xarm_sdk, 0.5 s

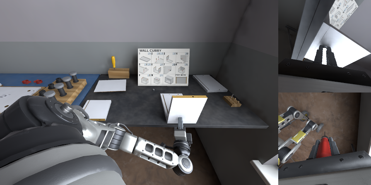R 353 -302 868, -23 16 -96, 70 -66 -28, 27. L 515 213 841, 83 56 9, -24 21 95, 12. Base. Head 49 36. Camera 98 66 1299, 54 61 -58, 75 -66 0
right.set_servo_cartesian([353.1, -302.2, 868.1, -163.7, 2.3, 47.2])
right.set_gripper_position(207)
left.set_servo_cartesian([514.9, 212.5, 841.0, 84.9, 17.7, 122.4])
left.set_gripper_position(96)
base.move(0.0, 0.0, 0.0)
head.move(48.6, 35.5)

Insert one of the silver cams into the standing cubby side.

right.set_servo_cartesian([354.9, -293.7, 867.1, -162.3, 0.8, 45.5])
right.set_gripper_position(129)
left.set_servo_cartesian([517.8, 215.8, 841.0, 84.8, 17.7, 122.4])
left.set_gripper_position(0)
